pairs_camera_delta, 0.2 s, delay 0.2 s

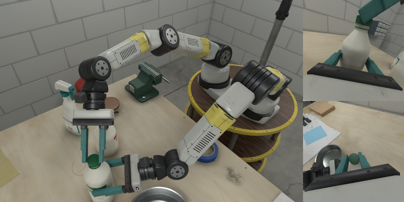R -171 167 654, 0 100 -6, -100 0 -1, 36. L -177 257 732, -98 20 3, -11 -67 73, 83. Camera 791, 1 -74 -67

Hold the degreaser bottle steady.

R: position x=+0 y=+0 z=+1 rotation rx=+0.2 ry=+12.0 rz=+10.5 grip=-10 | L: position x=+0 y=+0 z=+0 rotation rx=-0.1 ry=+0.1 rz=+0.0 grip=-10
